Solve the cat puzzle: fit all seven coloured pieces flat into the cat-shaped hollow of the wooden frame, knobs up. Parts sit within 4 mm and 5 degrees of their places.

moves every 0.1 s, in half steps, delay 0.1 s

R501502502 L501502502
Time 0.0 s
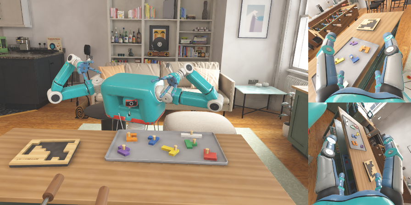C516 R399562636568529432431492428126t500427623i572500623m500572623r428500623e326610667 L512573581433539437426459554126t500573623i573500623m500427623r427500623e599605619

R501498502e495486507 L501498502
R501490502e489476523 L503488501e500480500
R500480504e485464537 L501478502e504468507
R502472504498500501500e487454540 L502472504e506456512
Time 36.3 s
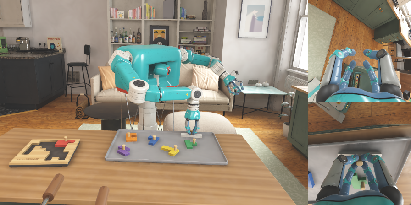C516 R553625553500600500561500421010t500489623i512500624m500512624r488500624e480566542 L643590642564565458561424476029t500522623i522500623m500479623r479500623e615555742

Rt500508495i487500492m500487492r514500492
Rt500514490i479500485m500478484r522500484
Rt500516489i477500483m500476483r524500483
Rt500515491i478500485m500477485r523500484
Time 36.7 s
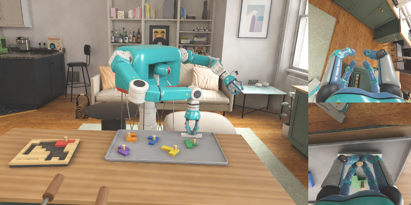C516 R553626553500600500561500421007t500490622i510500622m500510623r490500623e480566542 L643590642564565458561424476029t500522623i522500623m500479623r479500623e615555742

Rm500478485
hold
hold
R498496505
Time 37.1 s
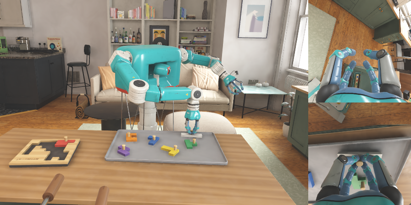C516 R553626553500600500561500421007t500490622i510500622m500510623r490500623e480566542 L643590642564565458561424476029t500522623i522500623m500479623r479500623e615555742

R498488505
R500474504
R499464503
R495454503
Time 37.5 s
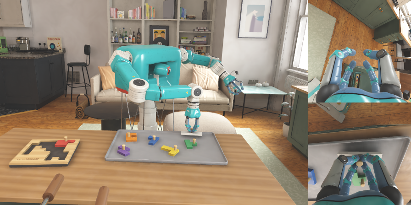C516 R553620552500600500561500421007t500490622i510500622m500510623r490500623e480564541 L643590642564565458561424476029t500522623i522500623m500479623r479500623e615555742

R486452503500502500500
R462456497500508500500
R436464488500514500500
R407478480501520502500e415486469
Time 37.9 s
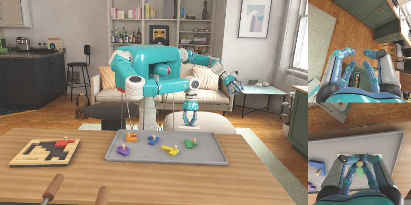C516 R545611550501600500557499418007t500490622i510500622m500510623r490500623e472561537 L643590642564565458561424476029t500522623i522500623m500479623r479500623e615555742

R389490476501522502500
R381496473500524500500
R376500473500526500500
R376500473501526502500
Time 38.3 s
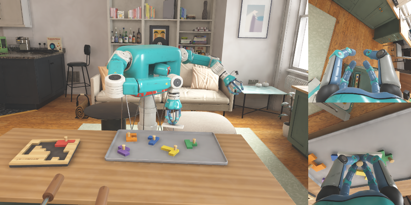C516 R520610544501600500541500409007t500490622i510500622m500510623r490500623e446557532 L643590642564565458561424476029t500522623i522500623m500479623r479500623e615555742

R378500472501524502500
R378500472501524502500
R376500473501526502500
R378500472498526501500
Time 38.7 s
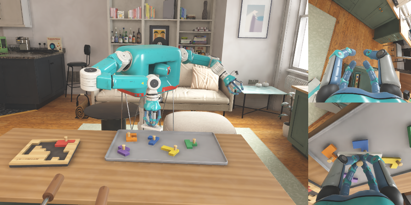C516 R493610537501600501523501403007t500490622i510500622m500510623r490500623e418548536 L643590642564565458561424476029t500522623i522500623m500479623r479500623e615555742

R375498471498526501500
R375498471499526503500
R375498470498526501500
R375498470498526501500
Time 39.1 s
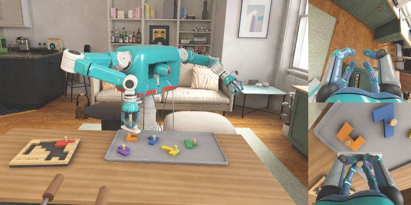C516 R466610530500600501504501400007t500490622i510500622m500510623r490500623e399526548 L643590642564565458561424476029t500522623i522500623m500479623r479500623e615555742

R375498470498526501500
R375498470498526501500
R375498470498524501500
R375498470500524500500
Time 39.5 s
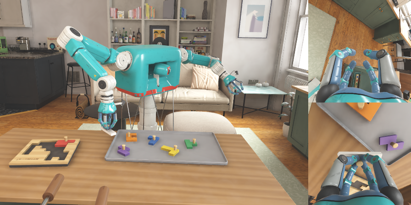C516 R439610523500600501484501401007t500490622i510500622m500510623r490500623e397504561 L643590642564564458561424476029t500522623i522500623m500479623r479500623e615555742

R375498471500524500500e490504507
R375500474498524501500
R377500475498524501500
R376500476500524500500
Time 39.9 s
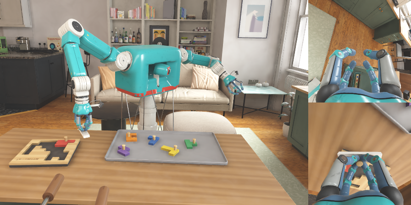C516 R413610516500600501465501406007t500490622i510500622m500510623r490500623e396499566 L643590642564565458561424476029t500522623i522500623m500479623r479500623e615556742

R377500475500524500500i479499486
R378500477501524502500
R376500478501524502500
R378500477500524500500
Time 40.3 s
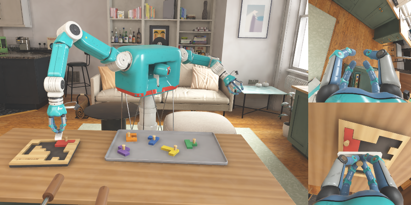C516 R386610509500600502448501415007t500490622i510500622m500510623r490500623e394503565 L643590642564565458561424476029t500522623i522500623m500479623r479500623e615556742

R385502478500522500500
R403504482500518500500
R424508487500514500500
R453512495498510501500
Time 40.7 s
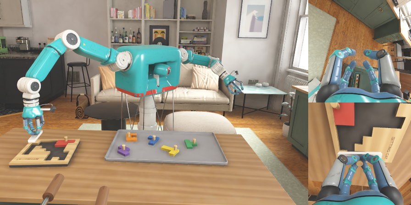C516 R365611504501600502436502423007t500490622i510500622m500510623r490500623e392513559 L643590642564565458561424476029t500522623i522500623m500479623r479500623e615555742

R476514501
R491512505
R499512507500500500500
R501508506
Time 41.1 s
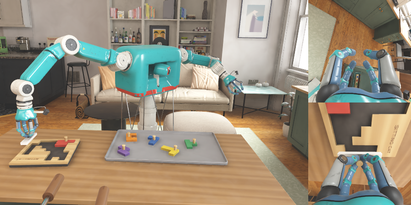C516 R361614503500600502434501425007t500490622i510500622m500510623r490500623e392516558 L643590642564565458561424476029t500522623i522500623m500479623r479500623e615555742

R500506504
hold
hold
hold
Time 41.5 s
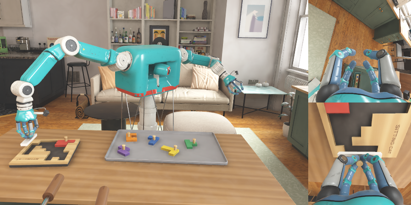C516 R361614503500600502434501425007t500490622i510500622m500510623r490500623e392517558 L643590642564565458561424476029t500522623i522500623m500479623r479500623e615555742

hold
R501500506
hold
hold
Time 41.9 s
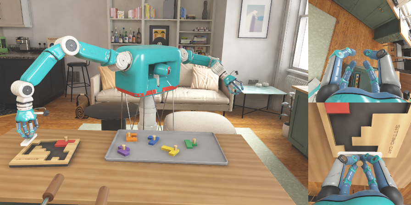C516 R361614503500600502434501425007t500490622i510500622m500510623r490500623e392517558 L643590642564565458561424476029t500522623i522500623m500479623r479500623e615556742

R501502506t500515491i479499487r523499484
R501506506
R500510504
R500512504
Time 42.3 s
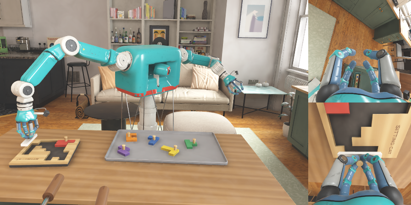C516 R361615503500600502434501425007t500490622i510500622m500510623r490500623e392517557 L643590642564565458561424476029t500522623i522500623m500479623r479500623e615556742

R503514505
R503514505501498497500
R500512504
R500512504
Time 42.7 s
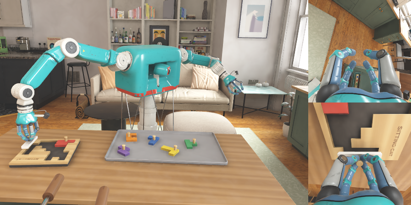C516 R362618503501600503434502424007t500490622i510500622m500510623r490500623e392520556 L643590642564565458561424476029t500522623i522500623m500479623r479500623e615556742

R503512505500500500500
R503512505
R500512504
R501512506
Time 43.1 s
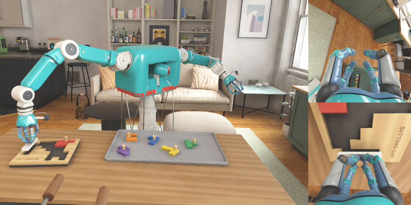C516 R362620502500600503434502425007t500490622i510500622m500510623r490500623e392522556 L643590642564565458561424476029t500522623i522500623m500479623r479500623e615556742

R501512506
R501512506
R501512506
R501512506i479499487r523499484
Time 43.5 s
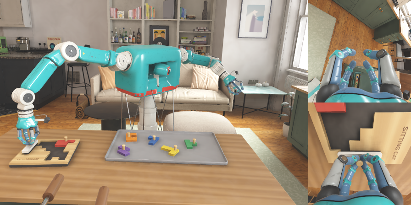C516 R362623502500600503434502425007t500490622i510500622m500510623r490500623e392523555 L643590642564565458561424476029t500522623i522500623m500479623r479500623e615555742

R501510506i479499487r523499484
R503510505500500500500i479499487r523499484
R501510506i479499487r523499484
R499510507i479499487r523499484
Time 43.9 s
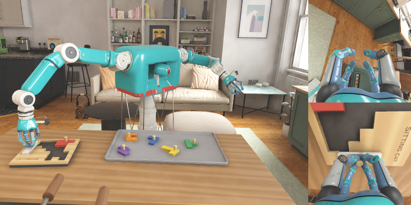C516 R362625502500600503434502425007t500490622i510500623m500510623r490500623e392525555 L643590642564565458561424476029t500522623i522500623m500479623r479500623e615555742

R500510509i479499486r523499484
Ri479499486r523499484
Ri479499487r523499484
Ri479499487r523499484
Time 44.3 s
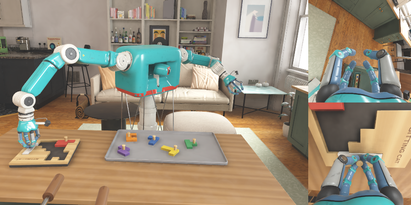C516 R362626503500600503434502425007t500490622i510500622m500510623r490500623e392526554 L643590642564565458561424476029t500522623i522500623m500479623r479500623e615555742

Ri479499487r523499484
R501502506t500513492i481499488m500480487r521499486
Rt500506496i491499495m500490495r510499494
Rt500499500i501500500m500501500r499500500
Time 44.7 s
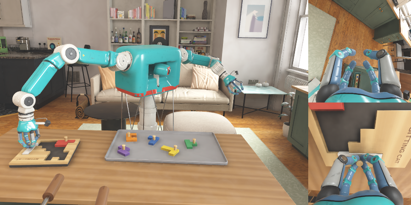C516 R362626503500600503434502425007t500490622i510500623m500510623r489500623e392526554 L643590642564565458561424476029t500522623i522500623m500479623r479500623e615555742

Rt500498500i502500500m500502500r498500500
Rt500497500i503500500m500503500r498500500
Rt500496500i504500500m500503500r497500500
Rt500494500i507500500m500507500r493500500
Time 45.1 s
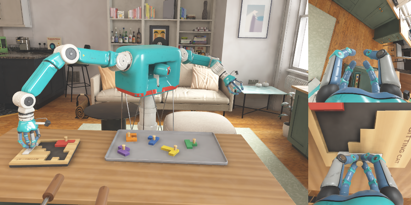C516 R362626502500600503434502425014t500486622i513500623m500513623r487500623e392526554 L643590642564565458561424476029t500522623i522500623m500479623r479500623e615556742

hold
hold
Rt500498500
hold
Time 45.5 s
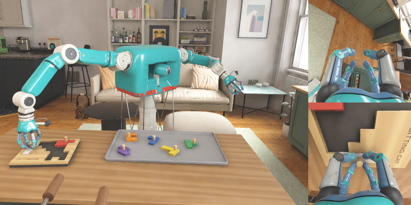C516 R362626502500600503434502425024t500481622i519500623m500519623r481500623e392526554 L643590642564565458561424476029t500522623i522500623m500479623r479500623e615556742

hold
Rt500499501
hold
hold
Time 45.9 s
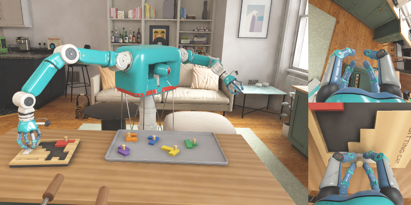C516 R362626502500600503434502425026t500480623i519500623m500520623r480500623e392526554 L643590642564565458561424476029t500522623i522500623m500479623r479500623e615556742

hold
hold
R499500507
R498500505
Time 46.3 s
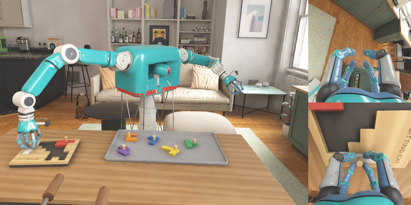C516 R362626503500600503434502425026t500480623i519500623m500520623r480500623e392526554 L643590642564565458561424476029t500522623i522500623m500479623r479500623e615556742

hold
hold
R502496508t500499500i502500500m500502500r498500500
R502490508
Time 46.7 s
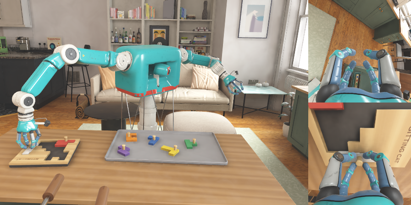C516 R362625502500600503434502425027t500480623i519500623m500520623r480500623e392526554 L643590642564565458561424476029t500522623i522500623m500479623r479500623e615556742

R501476506r499500500
R506466508499498498500
R527462509498498496500
R551462508
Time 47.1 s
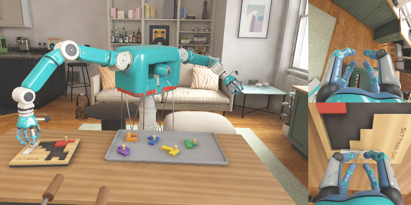C516 R364619503501600503434503425029t500479623i521500623m500521623r479500623e392519556 L643590642564564458561424476029t500522623i522500623m500479623r479500623e615556742

R582472507499500498500
R609484507
R624494506498500501500
R630500508
